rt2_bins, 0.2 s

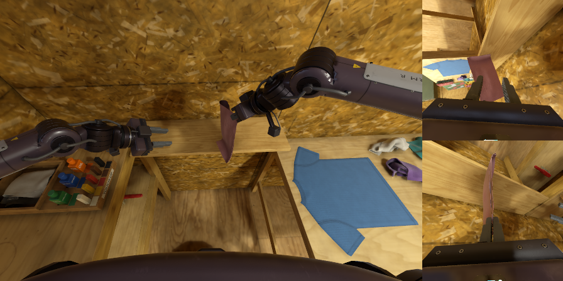R 555 -83 1234, 45 38 -80, -58 81 6, 2. L 504 161 1180, 46 -67 -58, 89 34 32, 40. Base. Head 0 52. Camera 132 1 1635, 62 0 -79, 0 -100 0

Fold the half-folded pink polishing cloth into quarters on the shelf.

0 126 130 136 119 128 154 255 125 128 139 122 139 128 163 128 128 128 128 128
